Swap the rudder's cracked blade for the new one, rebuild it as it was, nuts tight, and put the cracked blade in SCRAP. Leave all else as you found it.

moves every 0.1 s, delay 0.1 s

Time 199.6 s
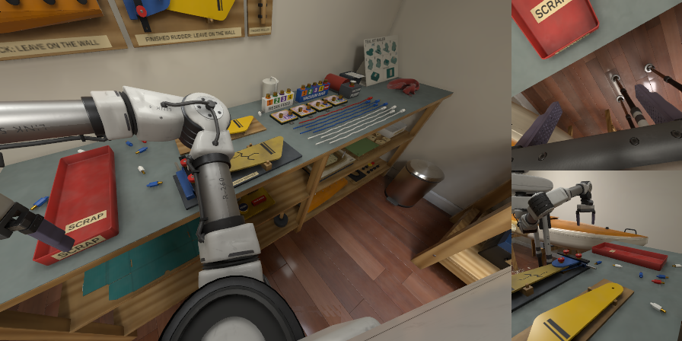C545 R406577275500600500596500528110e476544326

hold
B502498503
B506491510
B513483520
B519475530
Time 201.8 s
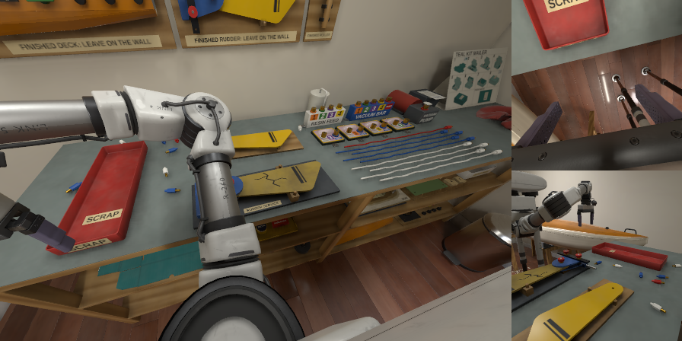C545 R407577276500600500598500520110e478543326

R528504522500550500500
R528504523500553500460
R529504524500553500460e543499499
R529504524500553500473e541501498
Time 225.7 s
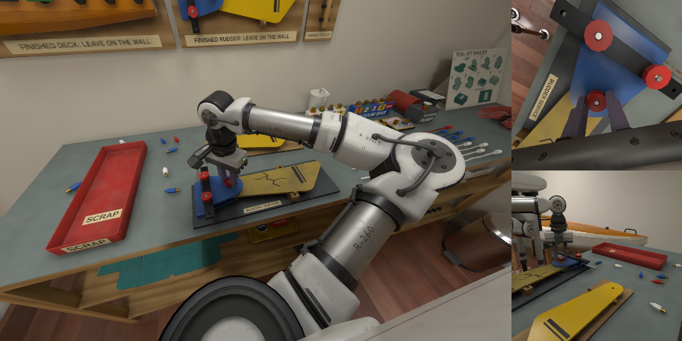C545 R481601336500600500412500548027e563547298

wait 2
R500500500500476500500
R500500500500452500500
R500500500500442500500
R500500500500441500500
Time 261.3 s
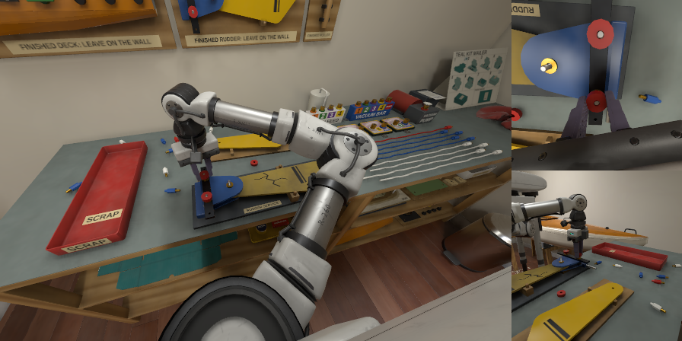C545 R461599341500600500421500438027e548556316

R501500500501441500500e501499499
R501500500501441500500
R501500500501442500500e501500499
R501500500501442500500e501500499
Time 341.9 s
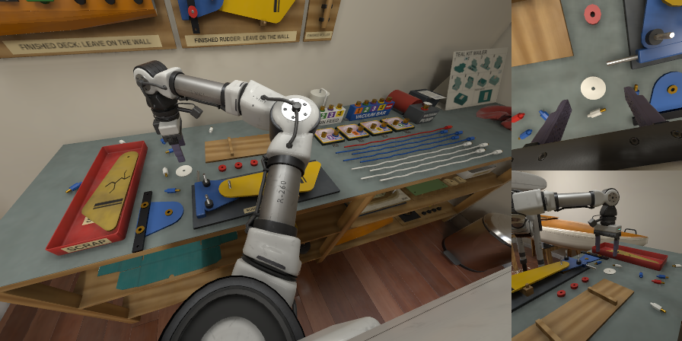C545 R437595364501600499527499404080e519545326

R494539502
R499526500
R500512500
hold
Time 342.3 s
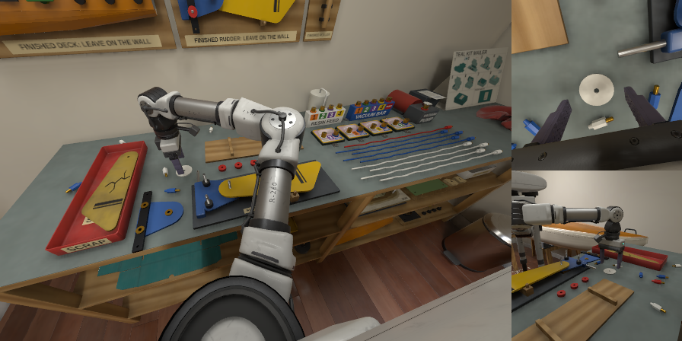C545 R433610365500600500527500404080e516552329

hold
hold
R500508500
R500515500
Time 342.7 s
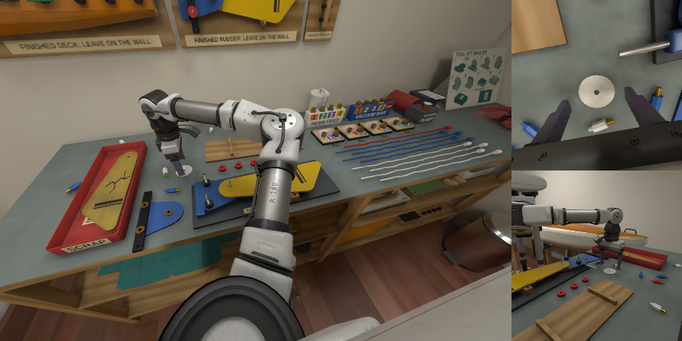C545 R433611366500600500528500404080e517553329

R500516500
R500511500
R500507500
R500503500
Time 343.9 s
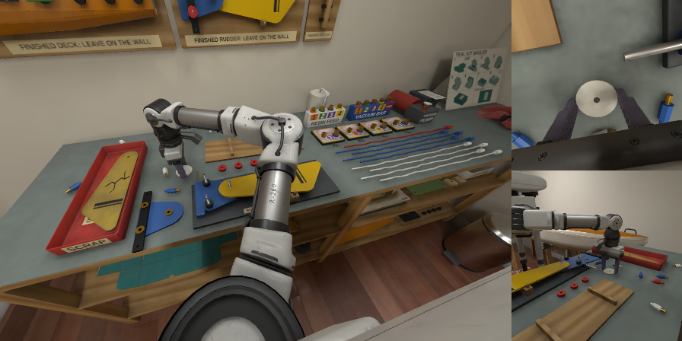C545 R433617366500600500528500404059e517556330

R500500500500500500490
R500500500500500500490
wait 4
R500497500
R500493500
R500479500
R501466499
R505454497
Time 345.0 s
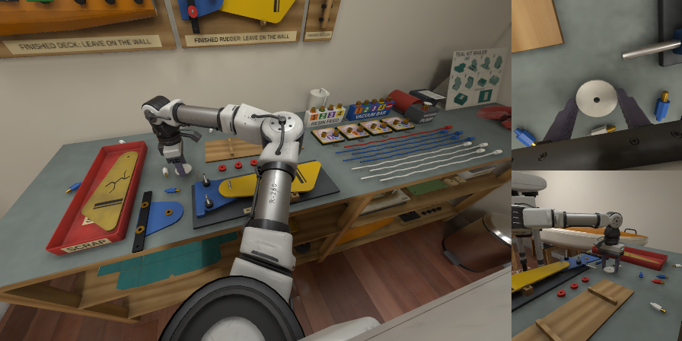C545 R433614365500600500528500404059e517554330

R511451493
R525461485
R538476477
R546490472
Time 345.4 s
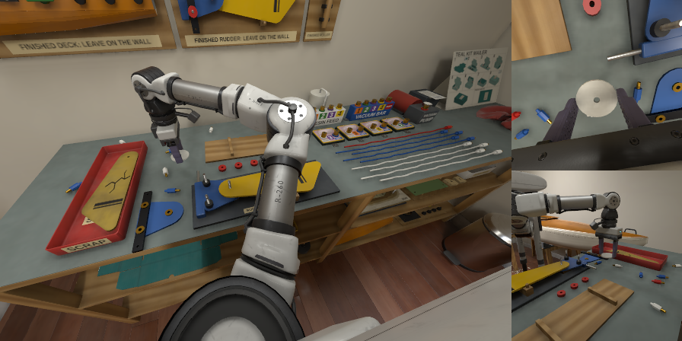C545 R440594361500600500528500404059e526544323

R548497470
R549500470e549496471
R550501470
R550501470
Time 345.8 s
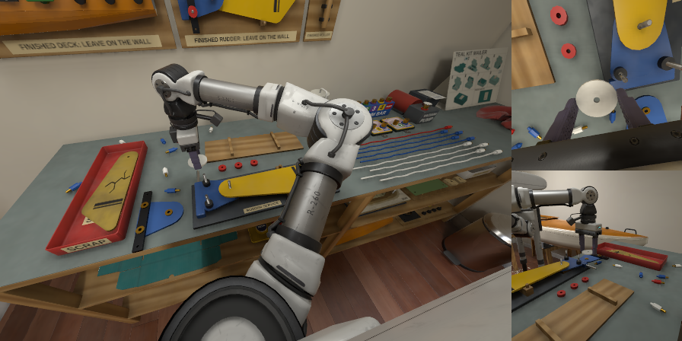C545 R458592350500600501527501404059e541542315

R548502471
R540506475
R530509481
R517507489
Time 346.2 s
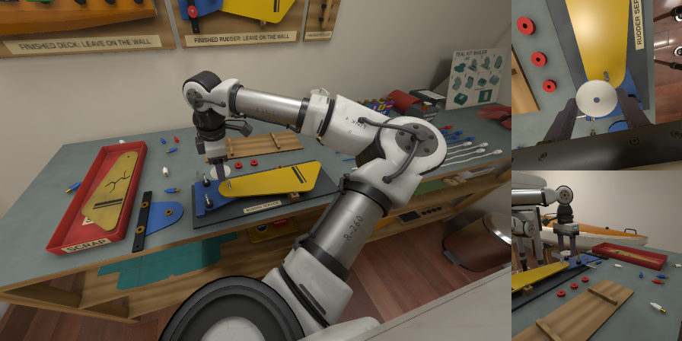C545 R478594338500600500527500404059e561545298

hold
hold
hold
R500503500
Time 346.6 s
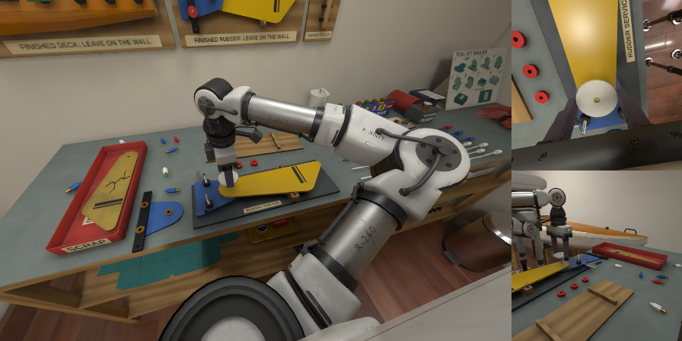C545 R481595336500600500528500404059e563545297

R501506501
R500509501
R500510500
R500511500
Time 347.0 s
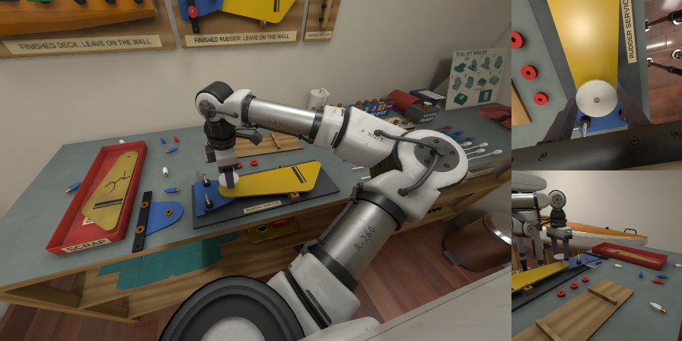C545 R481597336500600500527500404059e563546297

R500512500
R500514500
R500516500
R500513500
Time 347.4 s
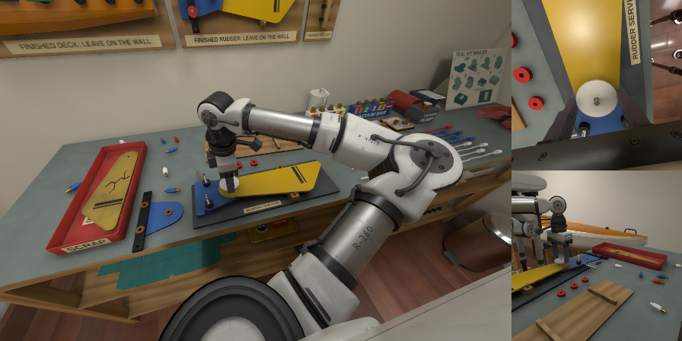C545 R481602336500600500527500404059e563548298

R500508500
hold
hold
R500501500500500500517
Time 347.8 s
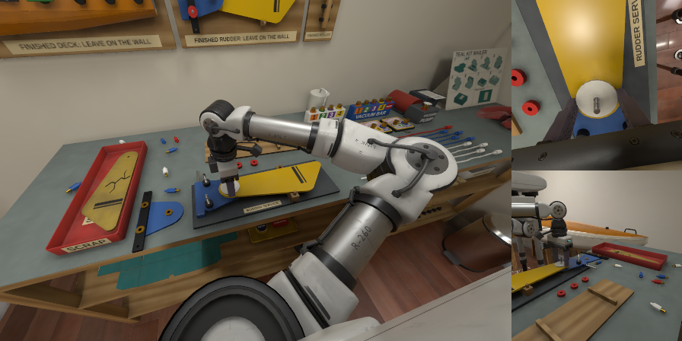C545 R481606336500600500528500404059e564550298

hold
hold
hold
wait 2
R500498500
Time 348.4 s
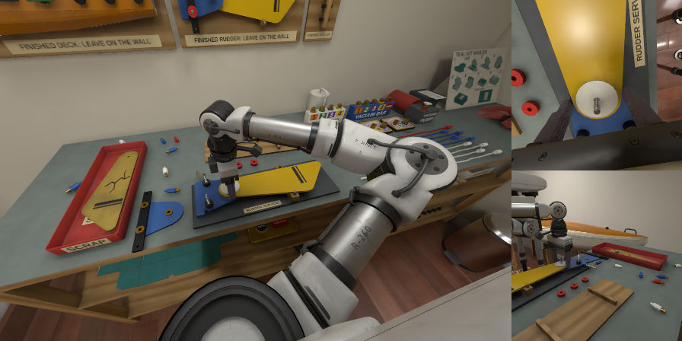C545 R481606336500600500528500404076e564550298

R500492500
R500485500
R500482500
R499482500500500500534
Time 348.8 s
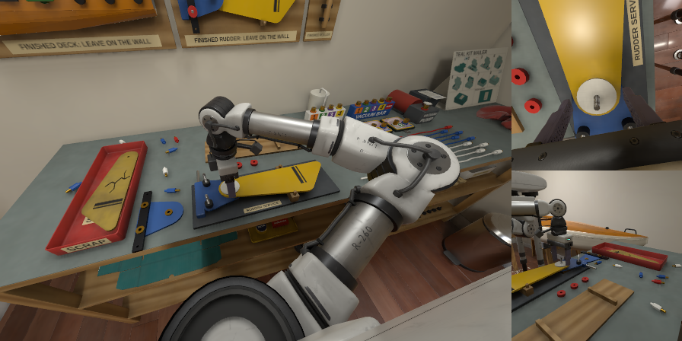C545 R481603336500600500528500404076e564549298

R492479497
R482475493
R467481489
R455490484e470497529
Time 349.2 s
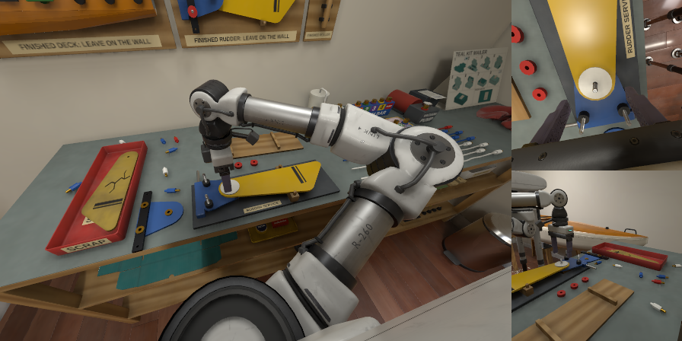C545 R478594335500600500527500404090e561544299

R449497482e465501534
R448500482e461497531
R448500482e456503533
R448500481e456504530
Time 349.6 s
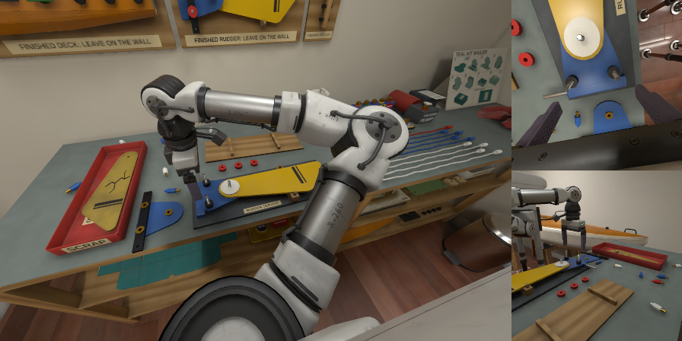C545 R455592327501600500527500404110e542543315

R449504482e454498524
R452509482e454504522
R461523486e461520523
R472537491e473525519
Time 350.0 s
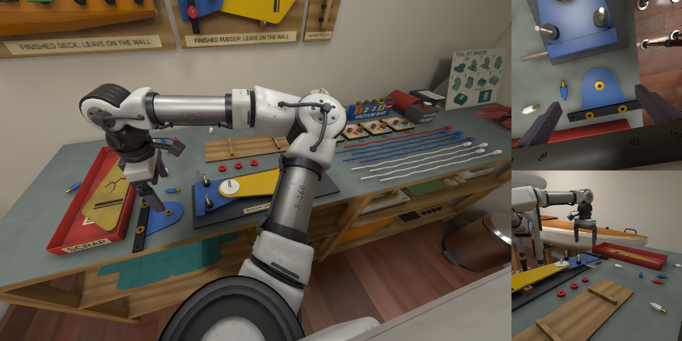C545 R437593320501600500527500404110e527543323

R486541495
R496535498
R500521500
hold
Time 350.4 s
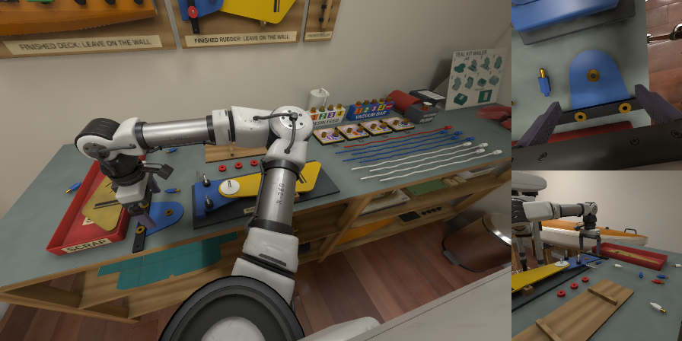C545 R429610318500600500528500404110e519553329

hold
hold
hold
R501509500
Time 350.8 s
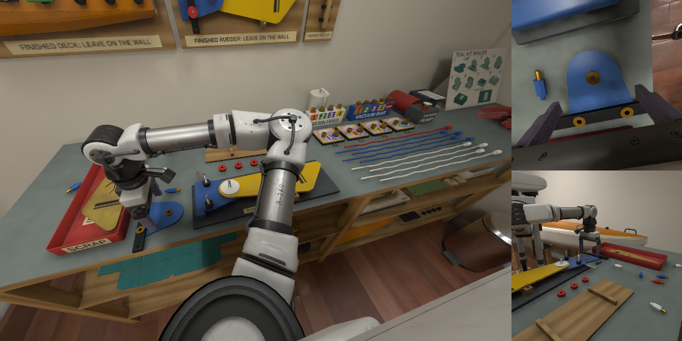C545 R429610318500600500528500404110e519553329

R501518500
R500519500
R500514500
R500508500
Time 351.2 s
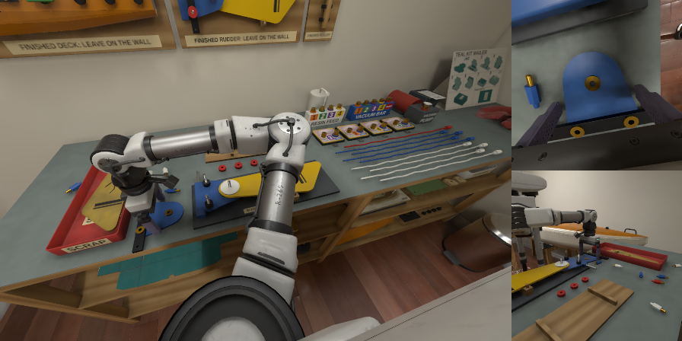C545 R429617318500600500528500404110e519556329

hold
R500500500
R500499500500500500460
R500500500500500500460
R500500500500500500460
hold
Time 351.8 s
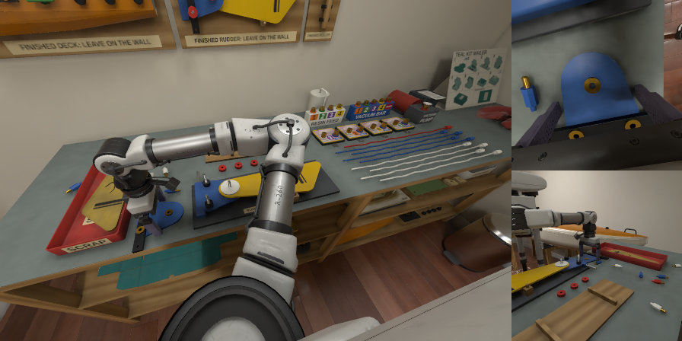C545 R429618318500600500528500404110e519556330

hold
R500500500500500500490
R500500500500500500490
R500500500500500500490
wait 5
R500497500
R500493500
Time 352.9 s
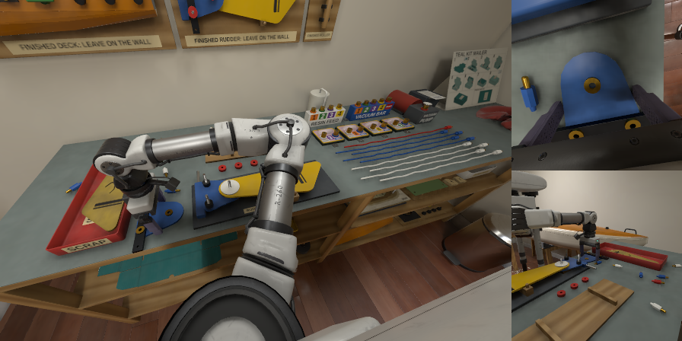C545 R429618318500600500528500404103e519556329

R500481500
R500470500
R502461501
R504458501
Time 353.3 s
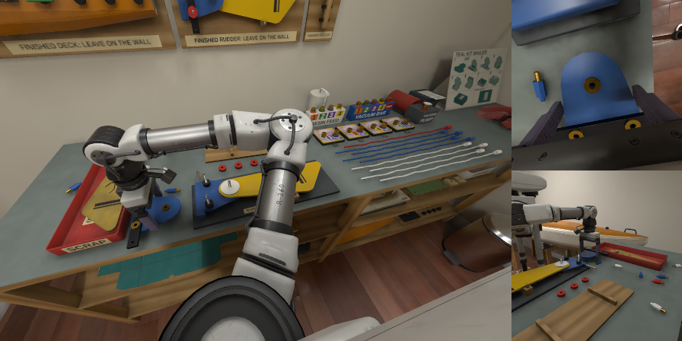C545 R430607318500600500528500404103e520551328

R513462504
R522469508
R531480512
R537490514
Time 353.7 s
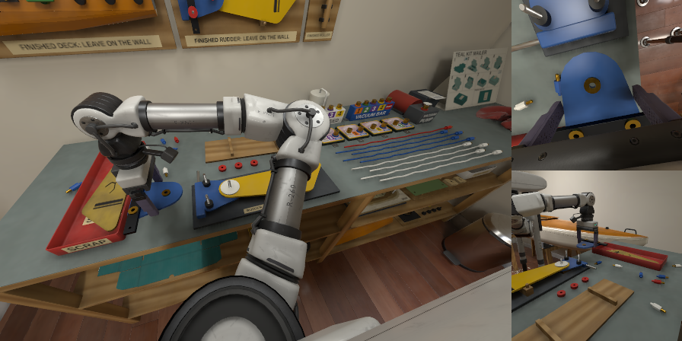C545 R436594320500600500528500404103e525547325

R540497514
R540499514
R539499514
R539499515
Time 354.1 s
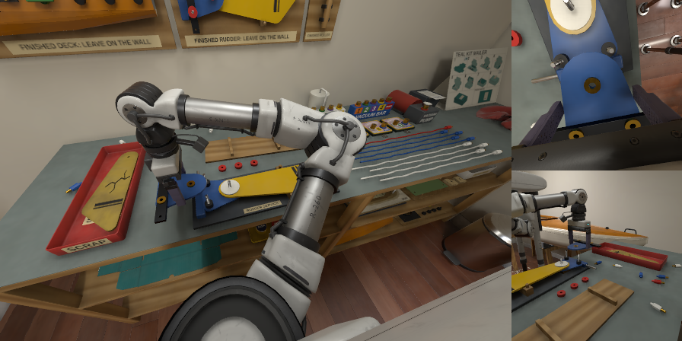C545 R453593326500600500528500404103e540549319

R540500515e532507479
R539500514e531497474
R536499513e527496475
R530499511e522500480
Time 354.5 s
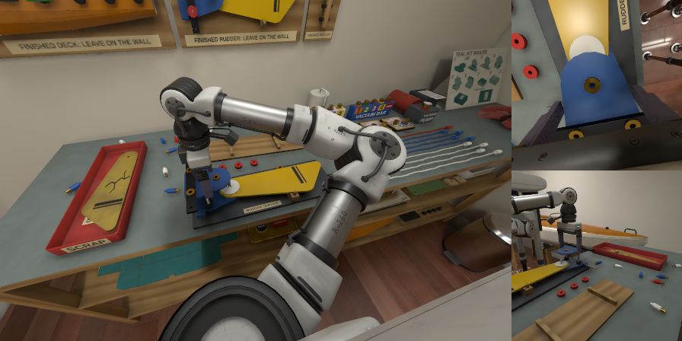C545 R469593332500600500528500404103e554552310

R518499507
R506499502
hold
hold
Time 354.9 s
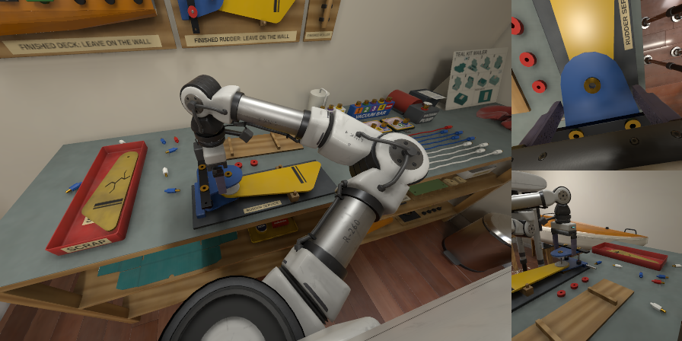C545 R475593334500600500528500404103e559552304

hold
hold
R500502500
R500505500
R500508500
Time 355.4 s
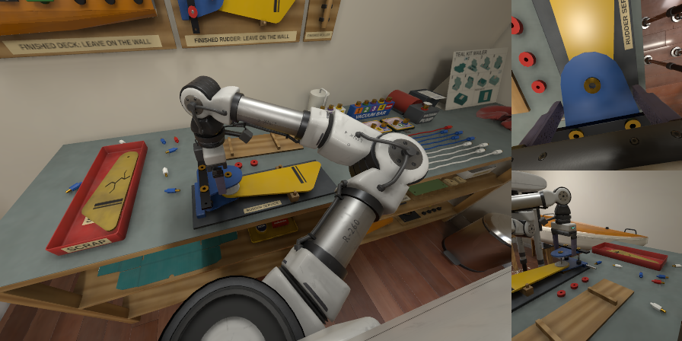C545 R475594334500600500528500404103e559552305

R500510500
R500512500
R500513500
R500515500
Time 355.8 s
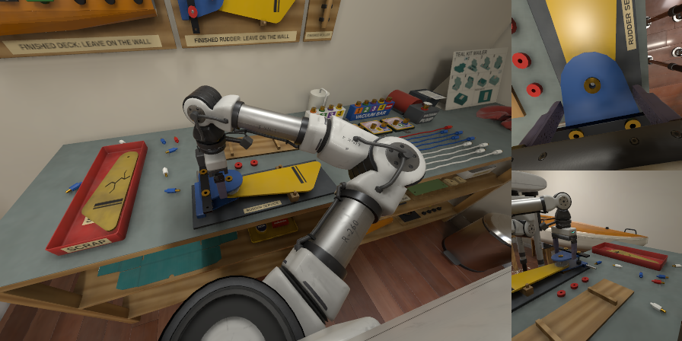C545 R475599334500600500528500404103e560554305

R500516500
R500513500
R500507500
R500503500
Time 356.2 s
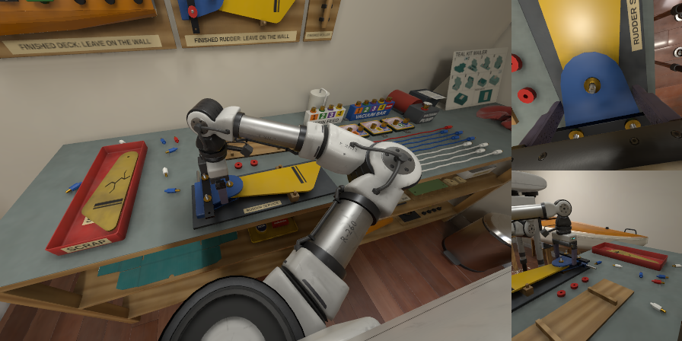C545 R475605334500600500528500404103e560557305

hold
hold
R500501500500500500510
hold
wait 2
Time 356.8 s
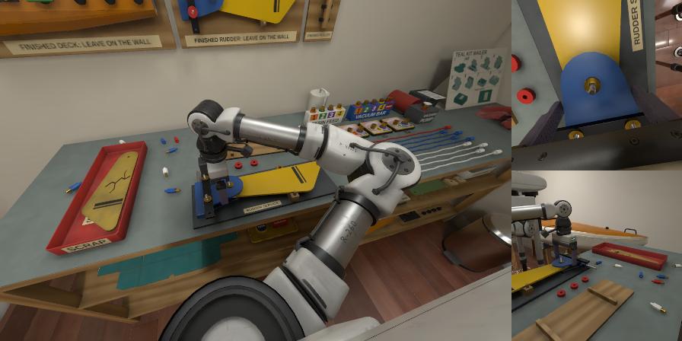C545 R475605334500600500528500404110e561558305

hold
hold
R500495500
R500486500
R500479500
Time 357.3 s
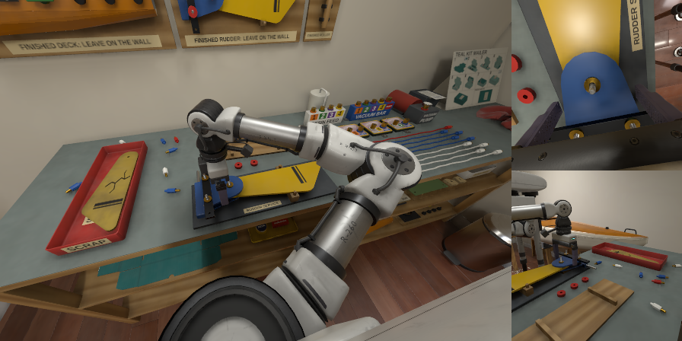C545 R475604334500600500528500404110e560557305

R500477500
R503478505500506500460
R509480514500517500460
R517485527500527500460
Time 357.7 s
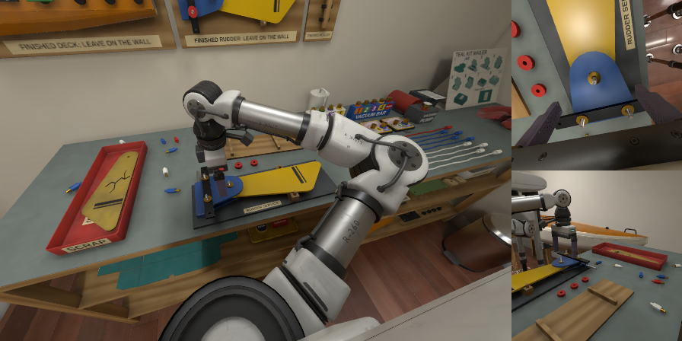C545 R477594337500600500517500401101e560551304

R523492538500532500460
R528497545500534500460
R529500548500534500472
R529501548500534500500
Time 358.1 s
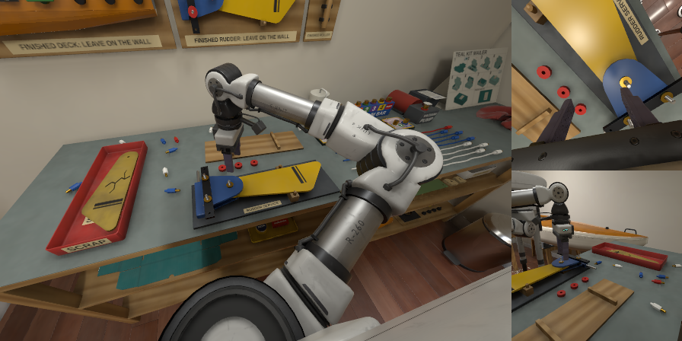C545 R487592355500600499470499405070e560548302

R529503548501535500500
R526513543501537499500
R521528534501540499500
R513538523500538500500
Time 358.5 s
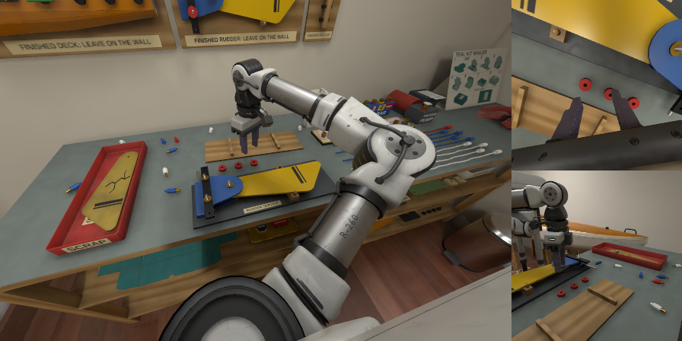C545 R498597372500600499425500434044e558548304

R506538511501530500500
R501528503501518500500
R500513499501508500500
R500503499500502500500
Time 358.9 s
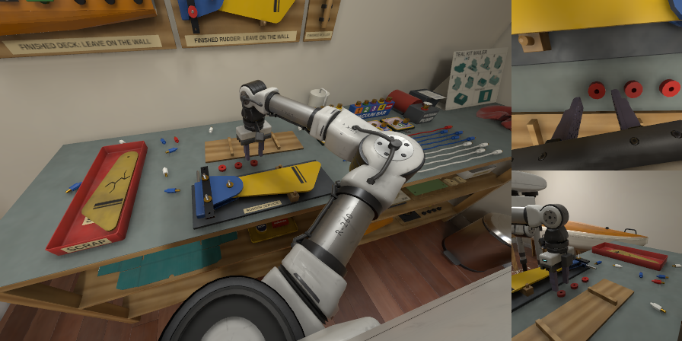C545 R500608375500600500409500459044e558552305

R500500500
hold
R500505500500500500500
R500514500500502500500
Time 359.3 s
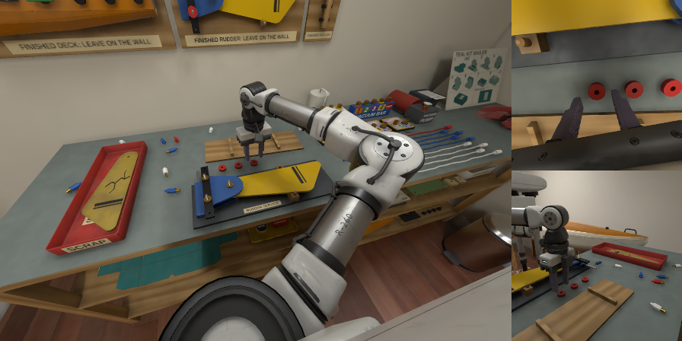C545 R500609375500600500408500460044e559552305

R500520500
R500519500
R500513500
hold
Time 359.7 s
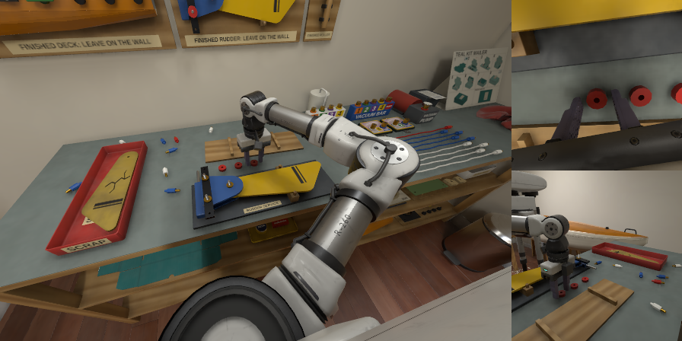C545 R500616375500600500408500461044e559555306

R500502500
hold
R500500500500500500460
R500500500500500500460
R500500500500500500460
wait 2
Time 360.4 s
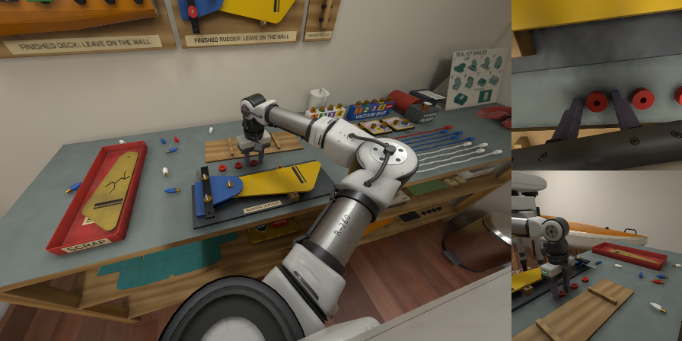C545 R500617375500600500408500461044e559556306

R500499500500500500468
hold
hold
hold
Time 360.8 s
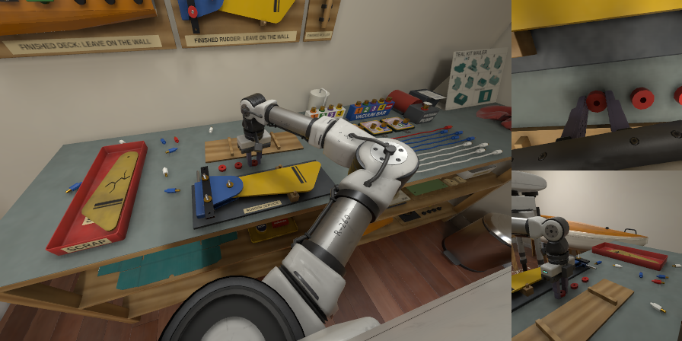C545 R500617375500600500408500461027e559556306

hold
R500498500
R500493500500497500500
R500484500500483500500
R500476499500467500500
R500470500500455500500
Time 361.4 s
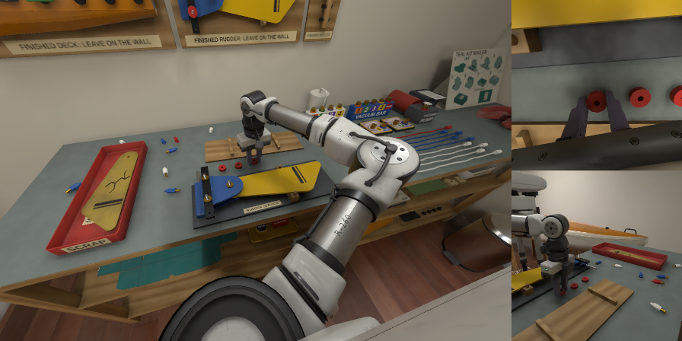C545 R500612375500600500415500447027e559554306

R500467500500450500500
R499467499500448500500
R498470496500447500500
R496474492500447500500
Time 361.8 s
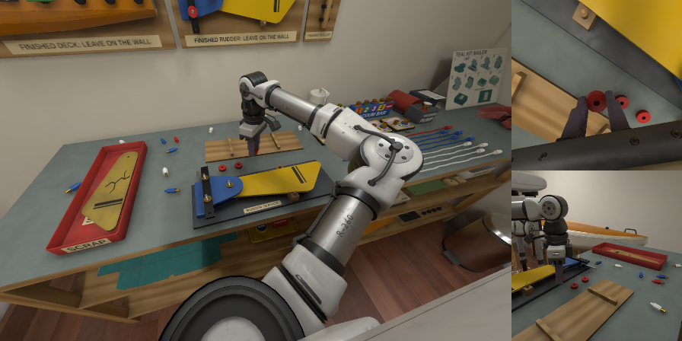C545 R500600375500600500462500407027e558552306

R494478488500448500500
R492483484500448500500
R491487480500447500500e502493495
R488492475500447499500e504493493
